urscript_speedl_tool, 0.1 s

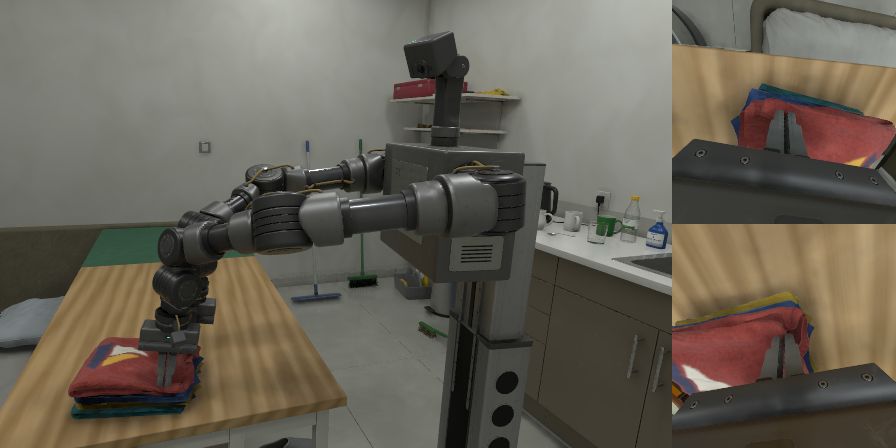R -335 522 972, -14 99 -3, 96 14 22, 5. L -335 525 841, -15 99 -3, -96 -16 -22, 4. Base. Camera 592, 1 21 98, 100 -4 0

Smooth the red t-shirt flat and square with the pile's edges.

speedl(in_tool([0.000, 0.000, 0.000, 0.00, 0.00, 0.00]), a=5) # right
rq_move(244) # right
speedl(in_tool([0.000, 0.000, 0.000, 0.00, 0.00, 0.00]), a=5) # left
rq_move(254) # left
set_base([0.000, 0.000, 0.00])
